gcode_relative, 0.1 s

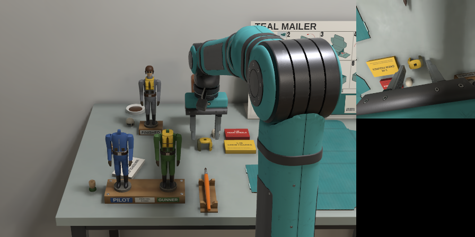R 569 -296 46, 0 0 -100, 62 79 0, 54. Base. Camera -282 534 718, 67 -58 -46, -65 -76 0

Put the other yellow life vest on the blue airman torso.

G91 G1 X0.4 Y-0.4 Z-4.2
